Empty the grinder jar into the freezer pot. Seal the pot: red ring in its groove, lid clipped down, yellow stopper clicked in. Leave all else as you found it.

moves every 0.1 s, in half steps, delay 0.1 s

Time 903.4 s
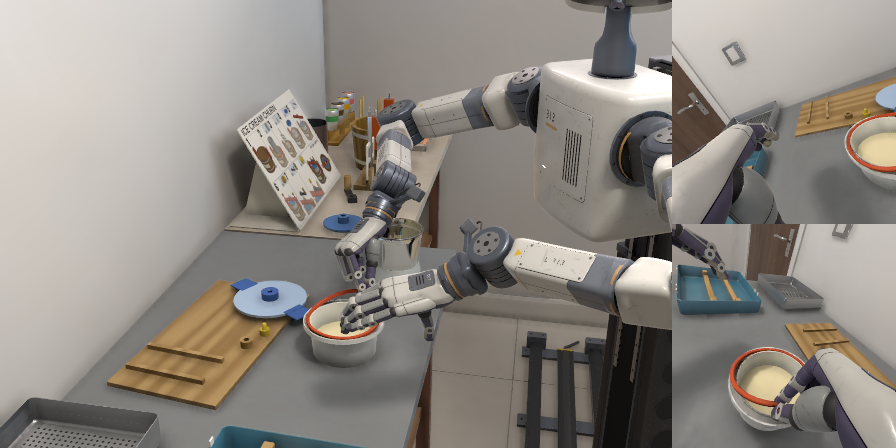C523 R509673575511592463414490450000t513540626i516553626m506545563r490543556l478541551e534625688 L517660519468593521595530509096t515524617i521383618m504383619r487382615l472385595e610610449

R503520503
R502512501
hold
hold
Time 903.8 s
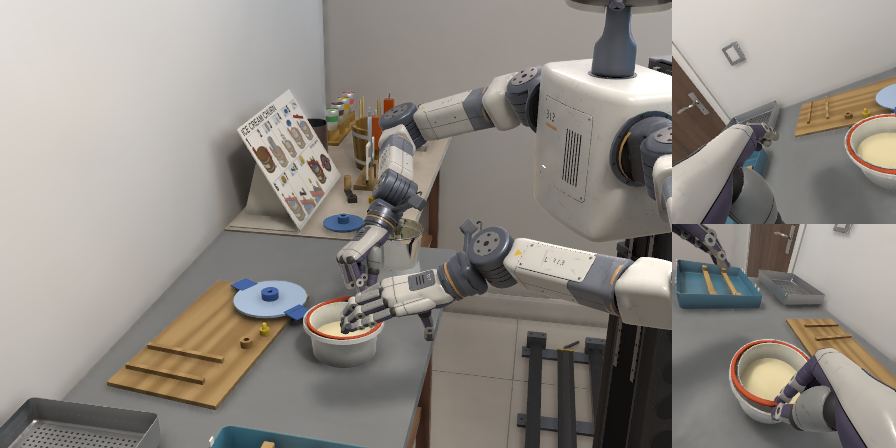C523 R510677576511592463414490450000t513540626i516553626m506545563r490543556l478541551e536627689 L517660519468593521595530509096t515524617i521383618m504383619r487382615l472385595e610610449

Rt502514496
R500500500t502508497i501493497m500499503r500499502l500499501
Rt502497499i500504500m500499506r500499503l501499503
R500494500t502489499i499511500m500498508r500498508l501498507
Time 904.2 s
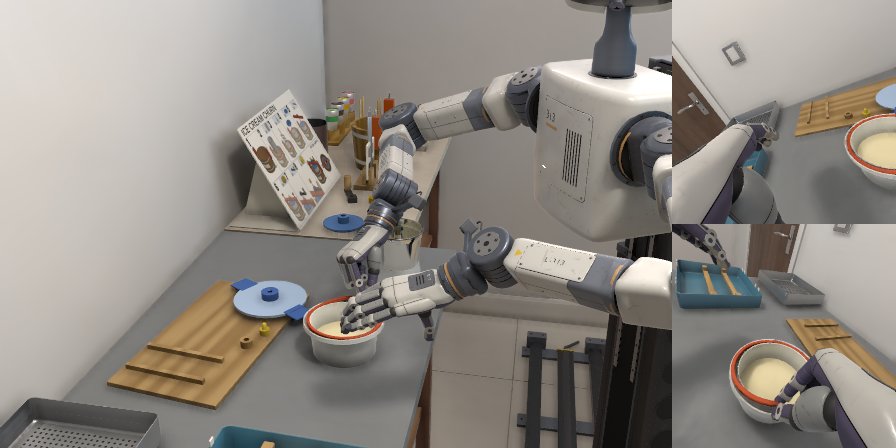C523 R510677576511592463414490450000t513540626i516554626m506544564r490542557l478541552e536627689 L517660519468593521595530509096t515524617i521383618m504383619r487382615l472385595e610610449

R500476500t502488499i499511499m500500504r500499505
R500456500t501490499i499509499m500500502
R500448500t500496500i499504500m500500502r500500502l500500502e489470503
R500452500i500501500m500500502
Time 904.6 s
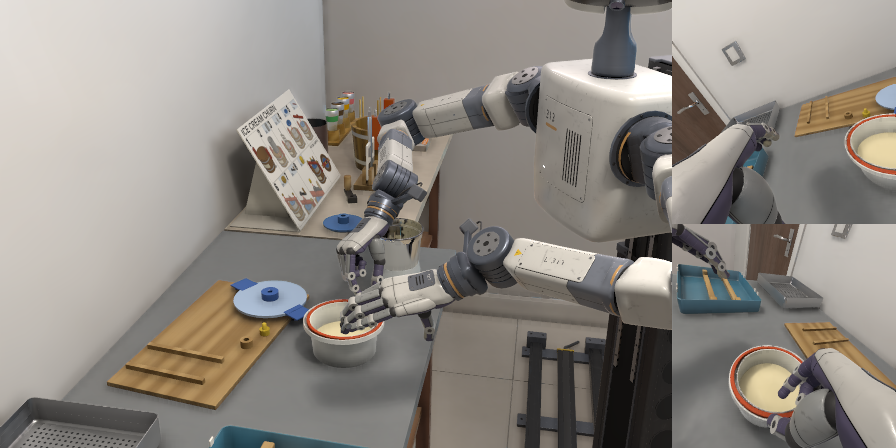C523 R510671576511592463414490451011t515528624i515565625m506544570r490541563l479539558e535625689 L517660519468593521595530509096t515524617i521383618m504383619r487382615l472385595e610610449

R500472500m500500502r500500502
Rt500501500m500500502r500500502
Rm500500502
hold
